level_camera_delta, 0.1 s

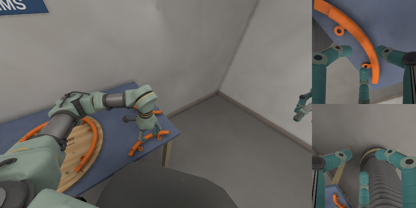R 549 333 285, 0 100 0, -23 0 -97, 46, tips 0 -32 147, 27 16 147, -27 16 147. L -44 510 325, 0 100 1, -54 -1 84, 46, tips 0 31 146, 27 -16 146, -27 -15 147. Base. Camera 569, 0 69 73, 100 0 0

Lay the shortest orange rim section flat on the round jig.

R500500500500500500501t500501499i500500500m500500500 L500504500500500500499t500500500i500500500m500500500 B500500500
